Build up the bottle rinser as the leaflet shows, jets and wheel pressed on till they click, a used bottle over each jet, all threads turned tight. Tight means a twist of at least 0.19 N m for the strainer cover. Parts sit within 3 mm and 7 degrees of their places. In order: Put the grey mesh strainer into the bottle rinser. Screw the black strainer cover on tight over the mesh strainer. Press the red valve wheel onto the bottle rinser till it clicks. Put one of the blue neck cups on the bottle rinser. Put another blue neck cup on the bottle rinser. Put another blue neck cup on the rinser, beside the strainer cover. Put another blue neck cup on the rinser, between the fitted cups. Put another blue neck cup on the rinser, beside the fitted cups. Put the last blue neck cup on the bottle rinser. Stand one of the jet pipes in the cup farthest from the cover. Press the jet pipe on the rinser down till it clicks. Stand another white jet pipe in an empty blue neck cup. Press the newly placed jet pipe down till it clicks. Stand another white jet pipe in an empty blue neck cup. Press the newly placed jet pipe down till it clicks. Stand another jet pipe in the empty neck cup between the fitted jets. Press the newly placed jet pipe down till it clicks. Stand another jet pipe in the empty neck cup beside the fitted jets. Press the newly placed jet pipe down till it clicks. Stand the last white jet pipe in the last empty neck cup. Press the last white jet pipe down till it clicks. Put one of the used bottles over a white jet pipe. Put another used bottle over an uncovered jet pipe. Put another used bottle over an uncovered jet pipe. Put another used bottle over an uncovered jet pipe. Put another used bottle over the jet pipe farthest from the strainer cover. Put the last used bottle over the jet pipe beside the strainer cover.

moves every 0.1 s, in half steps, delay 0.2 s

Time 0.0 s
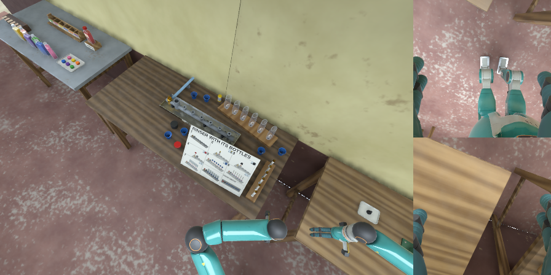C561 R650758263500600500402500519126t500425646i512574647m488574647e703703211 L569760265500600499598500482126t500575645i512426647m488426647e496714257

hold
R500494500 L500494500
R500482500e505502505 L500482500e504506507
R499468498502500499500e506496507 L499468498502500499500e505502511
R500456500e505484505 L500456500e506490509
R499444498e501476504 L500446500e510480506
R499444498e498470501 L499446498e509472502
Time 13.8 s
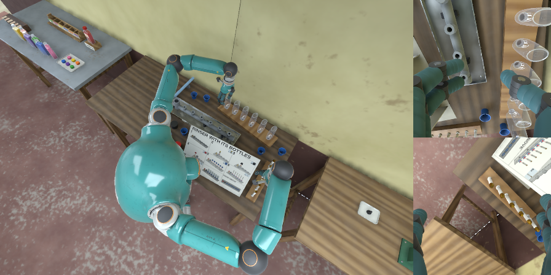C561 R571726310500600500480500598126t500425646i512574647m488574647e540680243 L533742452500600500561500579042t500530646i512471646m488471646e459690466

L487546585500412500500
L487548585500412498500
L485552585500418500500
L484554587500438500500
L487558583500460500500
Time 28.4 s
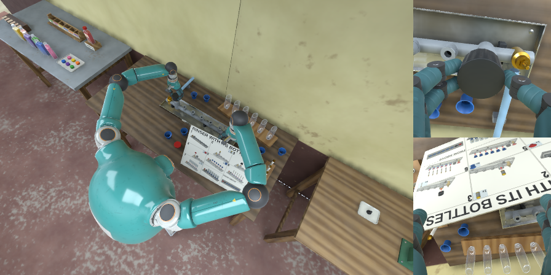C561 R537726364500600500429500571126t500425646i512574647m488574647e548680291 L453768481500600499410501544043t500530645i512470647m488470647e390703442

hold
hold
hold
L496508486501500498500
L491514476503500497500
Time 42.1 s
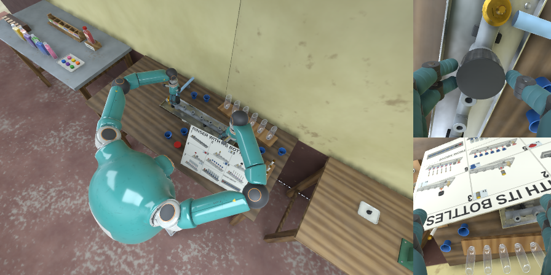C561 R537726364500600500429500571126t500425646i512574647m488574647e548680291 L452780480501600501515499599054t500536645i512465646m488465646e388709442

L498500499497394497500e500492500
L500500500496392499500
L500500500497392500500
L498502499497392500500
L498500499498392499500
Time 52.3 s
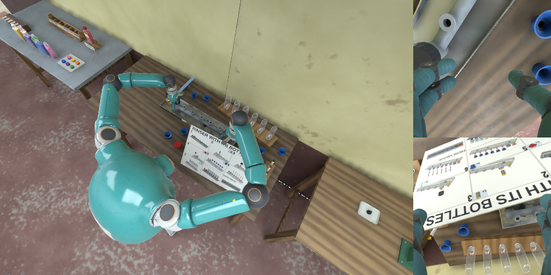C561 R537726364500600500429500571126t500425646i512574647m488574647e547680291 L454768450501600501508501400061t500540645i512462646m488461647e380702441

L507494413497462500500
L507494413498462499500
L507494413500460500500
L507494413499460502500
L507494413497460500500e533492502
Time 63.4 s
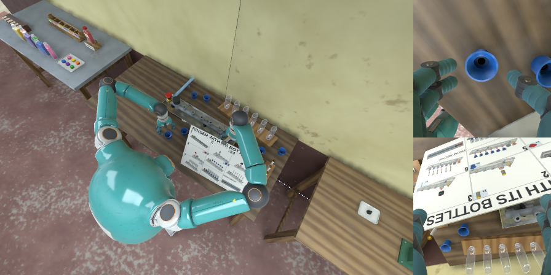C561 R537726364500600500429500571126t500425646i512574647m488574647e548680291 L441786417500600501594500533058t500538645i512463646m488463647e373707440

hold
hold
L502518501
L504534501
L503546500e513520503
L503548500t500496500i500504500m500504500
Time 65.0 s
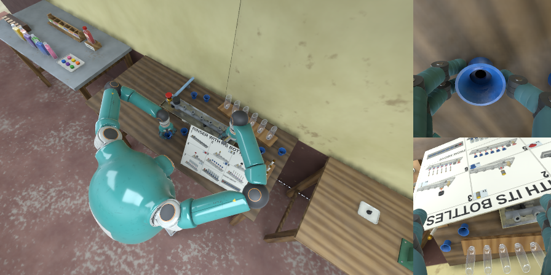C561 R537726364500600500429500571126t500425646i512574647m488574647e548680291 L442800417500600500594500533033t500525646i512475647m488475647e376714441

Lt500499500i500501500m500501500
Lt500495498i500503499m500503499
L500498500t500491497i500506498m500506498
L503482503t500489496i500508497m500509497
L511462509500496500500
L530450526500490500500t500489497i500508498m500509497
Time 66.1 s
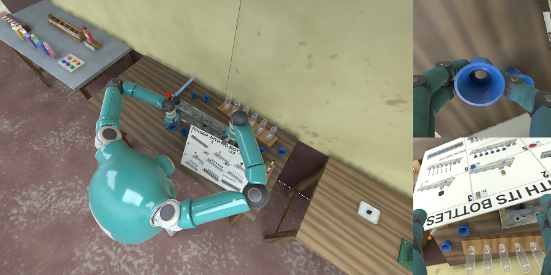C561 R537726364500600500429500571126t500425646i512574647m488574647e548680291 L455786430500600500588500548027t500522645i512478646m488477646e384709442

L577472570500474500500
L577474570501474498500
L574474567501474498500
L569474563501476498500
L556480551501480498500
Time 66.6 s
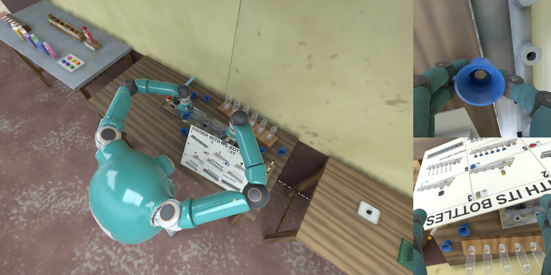C561 R537726364500600500429500571126t500425646i512574647m488574647e548680291 L476779449500600499573501568027t500522645i512478646m488478646e403710441

L539488537501486498500
L520498520
L508506507
hold
L498504499500498500500
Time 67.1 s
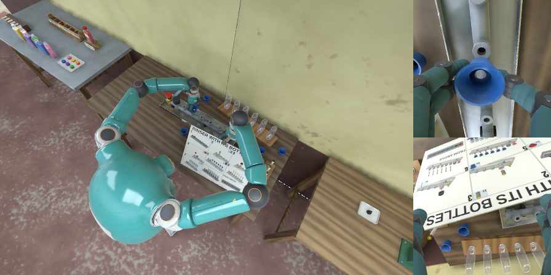C561 R537726364500600500429500571126t500425646i512574647m488574647e548680291 L485776457500600500566500575027t500522645i512478646m488478646e413710438

hold
hold
L488516511502500504500
L480530520502500510500
L484528515
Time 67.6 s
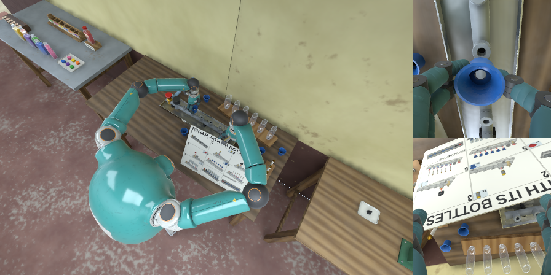C561 R537726364500600500429500571126t500425646i512574647m488574647e548680291 L484778458499600500565500576027t500522645i512478646m488478646e413711438

L495516506
L499512502
L500514500
L500518500
L500520500
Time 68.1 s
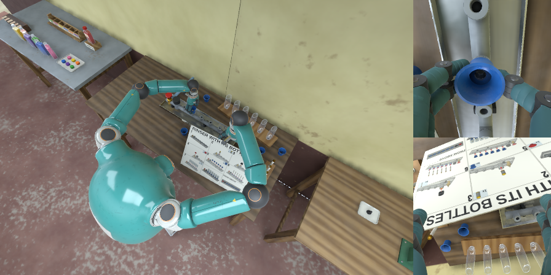C561 R537726364500600500429500571126t500425646i512574647m488574647e548680291 L482783460496600501565502576027t500522645i512478646m488478646e414714438

hold
L500504500
hold
hold
L500498500t500495499i500504499m500505499
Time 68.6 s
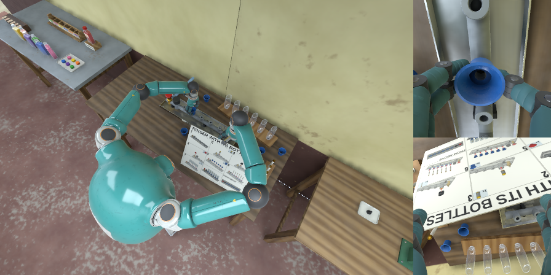C561 R537726364500600500429500571126t500425646i512574647m488574647e548680291 L482786460496600501565502576027t500522645i512478646m488478646e414715438

L500496500t500499500i500500501m500501500
L500496500t500501500i500498500m500498500
L500494500t500503500i500497500m500497500
L500494500t500504499i500496499m500496499
L500494500t500508500i500492500m500492500
L500496500t500512500i500489500m500489500
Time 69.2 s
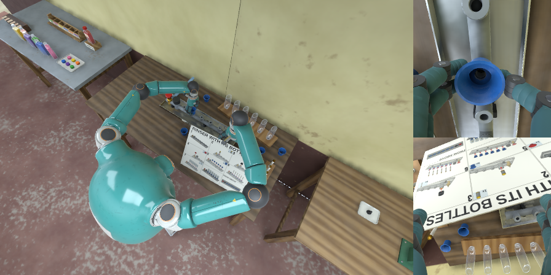C561 R537726364500600500429500571126t500425646i512574647m488574647e548680291 L482785460496600501565502576033t500525645i512475647m488474647e414714438

L500492500t500504500i500497500m500497500
L500478500t500507500i500494500m500494500
L500458497i500496500
L493438486
L485428468
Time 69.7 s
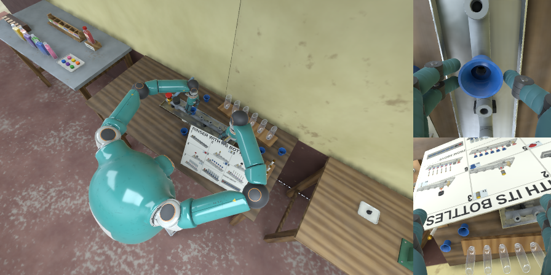C561 R537726364500600500429500571126t500425646i512574647m488574647e548680291 L482780459496600501565502576054t500536645i512465647m488465647e413712438

L473452439
L464486413500500497500e447480509
L460520406e447494509
L461540410498500496500
L466560417
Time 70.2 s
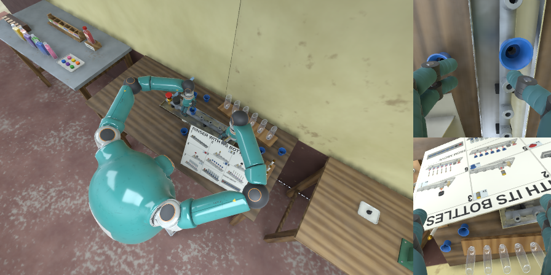C561 R537726364500600500429500571126t500425646i512574647m488574647e547680291 L475771442498600502565500576057t500538645i512464647m488463647e402705441

L471558430
L478554446498500499500
L485542466
L493522483
hold
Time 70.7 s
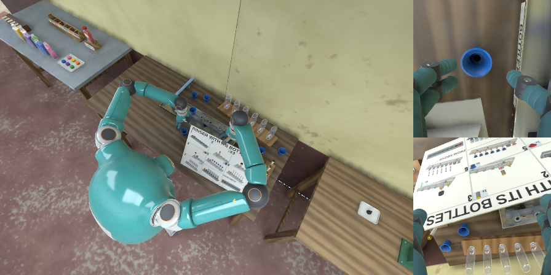C561 R537726364500600500429500571126t500425646i512574647m488574647e548680291 L468785426500600501565500576057t500538645i512464647m488463647e397711442

hold
hold
L502516501
L503534500
L503548500
L502550501t500496500i500504500m500504500
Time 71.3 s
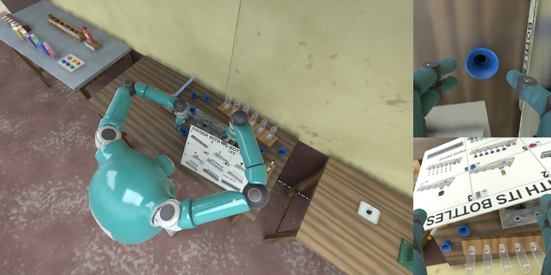C561 R537726364500600500429500571126t500425646i512574647m488574647e548680291 L468788425500600500565500576057t500538645i512464647m488463647e397714441

L502546501t500495500i500505500m500505500
L500538500t500495500i500505500m500505500
L499522502t500495500i500505500m500505500
L500508500t500495500i500505500m500505500
Lt500495500i500505500m500505500
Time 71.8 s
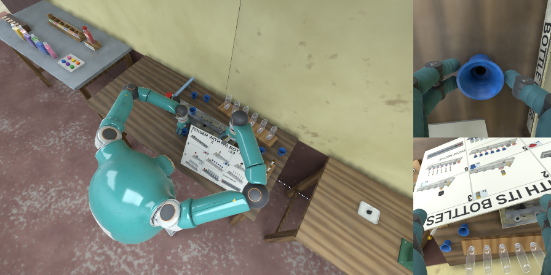C561 R537726364500600500429500571126t500425646i512574647m488574647e548680291 L468800425499600500565500576048t500533646i512468647m488468647e399719441

Lt500495500i500505500m500505500
Lt500495500i500505500m500505500
Lt500495500i500505500m500505500
Lt500495500i500505500m500505500
Lt500498500i500505500m500505500
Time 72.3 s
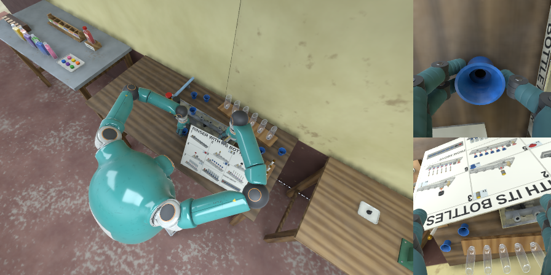C561 R537726364500600500429500571126t500425646i512574647m488574647e548680291 L468800425500600500565500576034t500526646i512475647m488475647e399720441

Lt500498499i500502499m500502499
Lt500493498i500505499m500504499
L500498500t500489496i500507497m500507497
L500484500t500488496i500508497
L499464502498498499500i500509497m500509497
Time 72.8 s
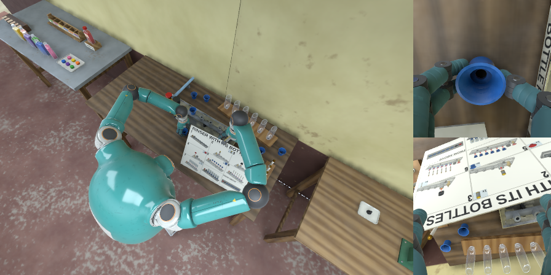C561 R537726364500600500429500571126t500425646i512574647m488574647e548680291 L468800425500600500565500576029t500523645i512477647m488477647e399719441

L499440507498492499500m500509498
L499422513500486500500e489452504
L501412517500484500500
L500416518500482500500
L500434516500484500500
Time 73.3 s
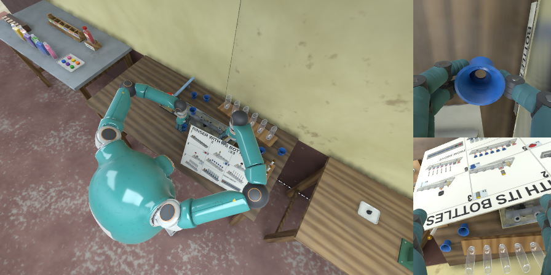C561 R537726364500600500429500571126t500425646i512574647m488574647e548680291 L468783427501600500559500581028t500523645i512477646m488477646e396710442

L499454513500488500500
L501476508
hold
hold
hold
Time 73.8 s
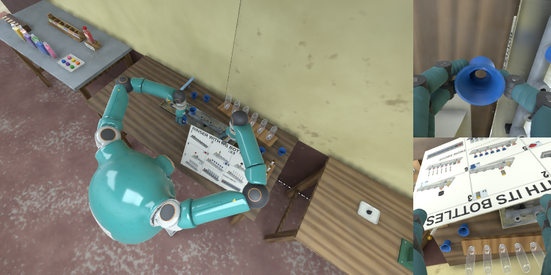C561 R537726364500600500429500571126t500425646i512574647m488574647e548680291 L468773430501600500551500586028t500523645i512477646m488477647e394705442

B501500499
B509500490
B524498475
B539496460
B549495451
B552496448
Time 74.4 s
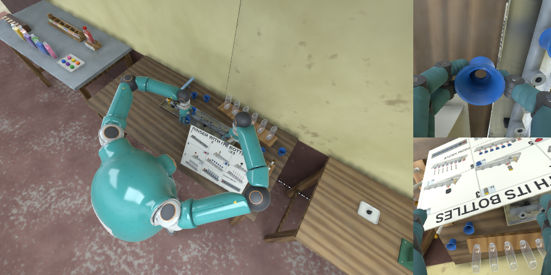C561 R546725362501600501434500575126t500425646i512574647m488574647e553680289 L482772432501600500557499582028t500523645i512477646m488477647e410705449

B546496453
B534497465
L494496494 B517499482
hold
hold
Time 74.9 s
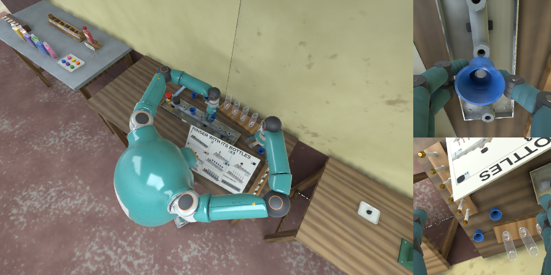C561 R571727357500600500446500584126t500425646i512574647m488574647e565680283 L518773436500600500568500573028t500523645i512477646m488477647e447705463

hold
hold
hold
hold
hold
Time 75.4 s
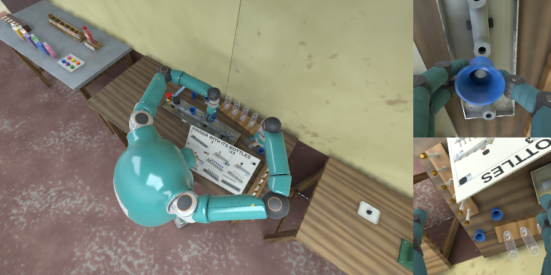C561 R569726357500600500446500584126t500425646i512574647m488574647e564680283 L516773436500600500568500573028t500523645i512477646m488477647e446705462

hold
hold
L492518510496500503500
L485534519495500504500
L487544516496500503500
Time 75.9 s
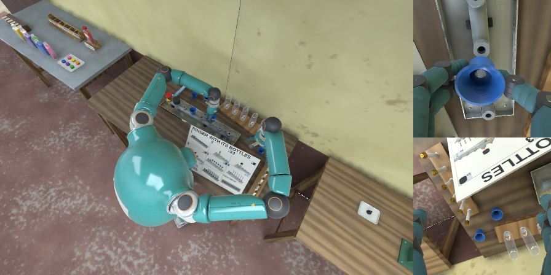C561 R569726357500600500446500584126t500425646i512574647m488574647e564680283 L515774436500600499568501573028t500523645i512477646m488477647e445706462

L495542504
L501532498
L503520499
L500518500
L500518500
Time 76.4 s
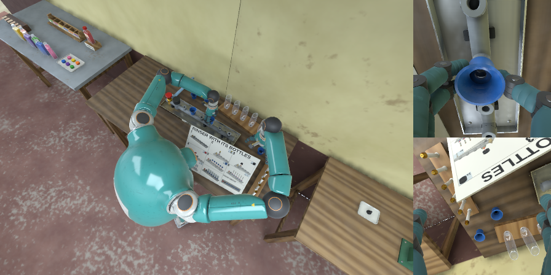C561 R569726357500600500446500584126t500425646i512574647m488574647e564680283 L514783438499600497568503573028t500523645i512477646m488477647e445710463

L497516501
hold
hold
hold
L500498500t500493498i500506499m500507498
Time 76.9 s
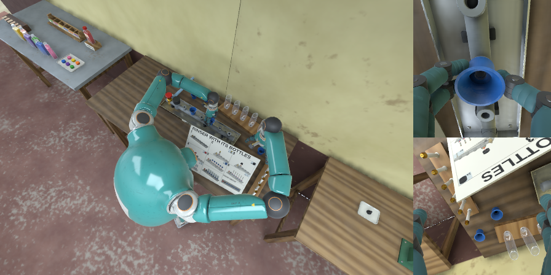C561 R569726357500600500446500584126t500425646i512574647m488574647e564680283 L513786438499600497568503573028t500523645i512478646m488477647e445712463

L500496500t500498499i500502499m500502499
Lt500501500i500499500m500499500
L500496500t500502500i500498500m500498500
L500494500t500503500i500497500m500497500
L500494500t500504500i500496500m500496500
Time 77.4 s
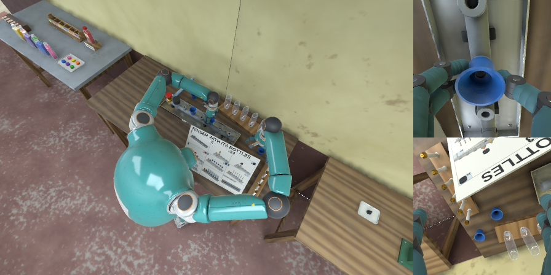C561 R569726357500600500446500584126t500425646i512574647m488574647e564680283 L513785438499600497568503573031t500524645i512476646m488476647e445711463

L500494500t500512500i500488500m500488500
L500492500t500504500i500496500m500496500
L500478500t500509500i500492500m500492500
L499458502i500495500m500495500
L499432511
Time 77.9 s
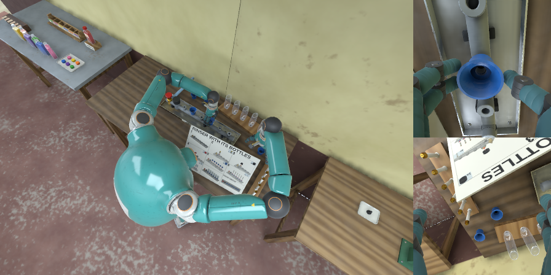C561 R569726357500600500446500584126t500425646i512574647m488574647e564680283 L513782438499600497568503573048t500533645i512468646m488468647e444710463

L497422526
L492446560
L489480590
L487510605502500501500
L488524608503500499500
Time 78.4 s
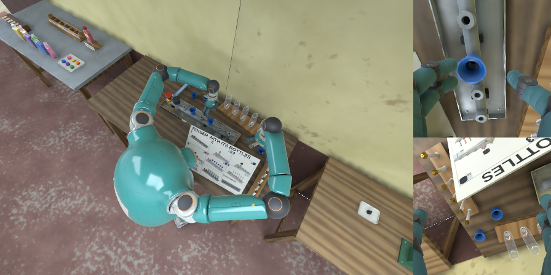C561 R569726357500600500446500584126t500425646i512574647m488574647e564680283 L512768450499600497568503573057t500538645i512464646m488463647e439704464

L489530606e487508502
L490532604e495508502
L488534603
L487536602503500499500
L490530600
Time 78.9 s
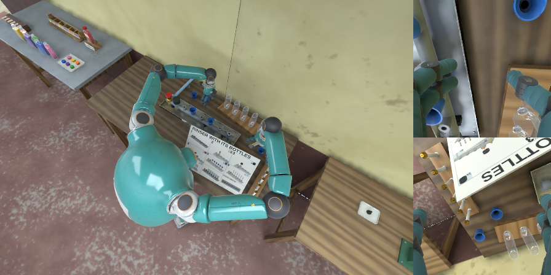C561 R569726357500600500446500584126t500425646i512574647m488574647e564680283 L508776479499600498568502573057t500538645i512464646m488463647e437707465

L491534591
L493536567
L496534541503500499500
L498522520
hold
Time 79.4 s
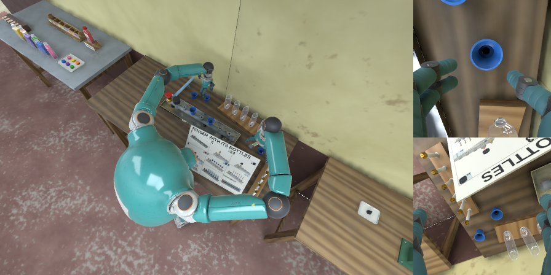C561 R569726357500600500446500584126t500425646i512574647m488574647e564680283 L506785499499600499568501573057t500538645i512464646m488463647e442713464

hold
hold
L500516500
L500534500
L498548499
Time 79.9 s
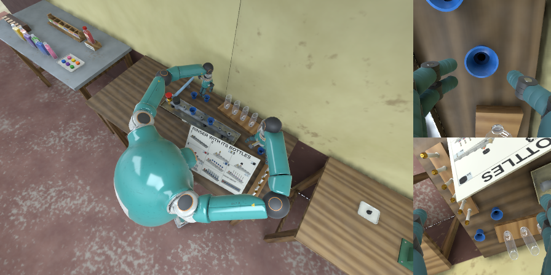C561 R569726357500600500446500584126t500425646i512574647m488574647e564680283 L506787500500600500568500573057t500538645i512464646m488463647e443714463

L500550500t500496500i500504500m500504500
L500546500501500498500t500495500i500505500m500505500
L500538500i500505500m500505500
L500522500t500495500i500505500m500505500
Lt500496500i500505500m500505500
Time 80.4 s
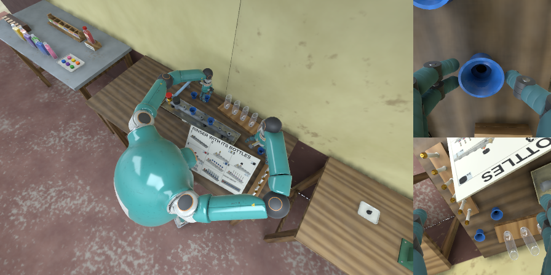C561 R569726357500600500446500584126t500425646i512574647m488574647e564680283 L506799500500600500568500573050t500534645i512467647m488467647e444720463

Lt500496500i500505500m500505500
Lt500496500i500505500m500505500
Lt500496500i500505500m500505500
Lt500496500i500505500m500505500
Lt500496500i500505500m500505500
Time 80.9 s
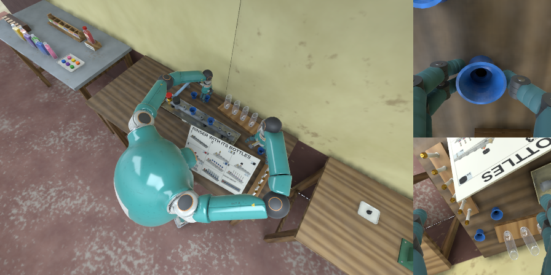C561 R569726357500600500446500584126t500425646i512574647m488574647e564680283 L506800500500600500568500573037t500528645i512474647m488474647e444721462

Lt500496500i500505500m500505500
Lt500501500i500501500m500505500
Lt500498499i500502499m500502499
L500498500t500494498i500505498m500504498
L498484499t500491498i500505498m500504498
L492466493m500505499
